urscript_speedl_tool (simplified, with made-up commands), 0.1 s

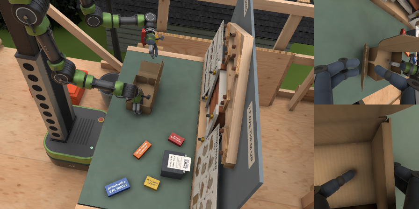R -6 1447 1046, 22 97 -11, -23 -5 -97, 48, tips 0 -33 129, 12 32 130, -12 32 130. L 65 1310 1343, 22 80 -55, -20 -52 -83, 30, tips 0 24 130, 12 -23 130, -12 -22 131. Base. Camera 1472, 5 80 60, 100 -6 0

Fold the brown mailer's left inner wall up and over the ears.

right: speedl(in_tool([0.000, 0.000, 0.000, 0.00, 0.00, 0.00]), a=5)
right: rq_move(188)
right: set_thumb([0.000, 0.000, 0.000])
right: set_index([0.000, 0.000, 0.000])
right: set_middle([0.000, 0.000, 0.000])
left: speedl(in_tool([0.000, 0.000, 0.000, 0.00, 0.00, 0.00]), a=5)
left: rq_move(196)
left: set_thumb([0.000, 0.000, 0.000])
left: set_index([0.000, 0.000, 0.000])
left: set_middle([0.000, 0.000, 0.000])
set_base([0.000, 0.000, 0.00])
